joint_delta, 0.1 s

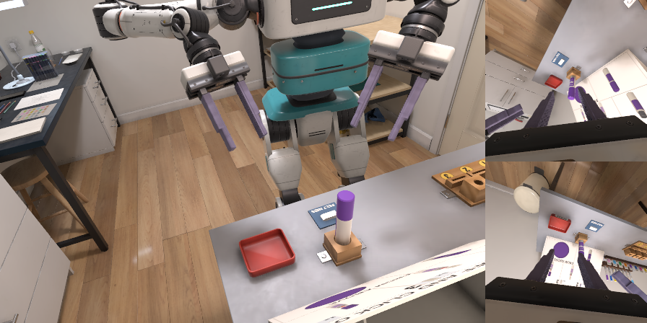R joints 22 95 -19 139 74 -51 33, 441 -275 228, 63 27 -73, -38 92 1, 60. L joints 122 27 -122 115 -92 30 -125, 476 -33 219, 35 -53 -77, 64 74 -22, 60. Torso joints 320. Base. Camera 947 -297 540, -81 1 -59, 12 98 -14

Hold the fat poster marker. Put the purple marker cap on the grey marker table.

R534322519507402333523501 L450526484490414422463500 B500500500
